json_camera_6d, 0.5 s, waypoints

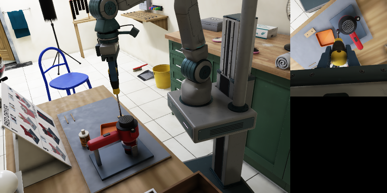R -105 -74 820, 9 87 48, 1 48 -88, 32. Base. Camera 647, -9 -87 -48
{"arm": {"position": [-0.105, -0.074, 0.820], "rotation": [0.996, -0.082, -0.039, 0.005, 0.482, -0.876], "gripper": 0.032}, "base": [0.000, 0.000, 0.000]}

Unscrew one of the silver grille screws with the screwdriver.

{"arm": {"position": [-0.104, -0.074, 0.824], "rotation": [0.321, -0.489, 0.811, 0.942, 0.076, -0.327], "gripper": 0.023}, "base": [0.000, 0.000, 0.000]}
